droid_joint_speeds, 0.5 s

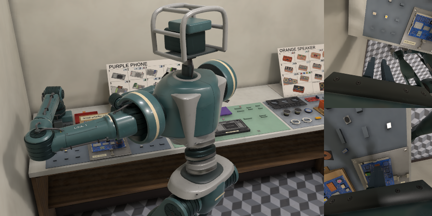R joints 64 7 -83 92 -116 94 22, 386 48 29, 0 1 -100, -87 49 0, 0. L joints 80 72 -77 114 89 -95 12, 398 332 156, -1 0 -100, -50 -87 0, 18. Torso joints 386. Base. Camera -716 888 953, 61 -63 -48, -71 -70 1

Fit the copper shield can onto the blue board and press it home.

[-0.03, 0.00, -0.03, -0.04, -0.03, -0.05, -0.02, 1.00, 0.00, -0.01, 0.00, -0.01, 0.00, 0.00, -0.01, 0.83, -0.001, 0.000, 0.000, 0.000]
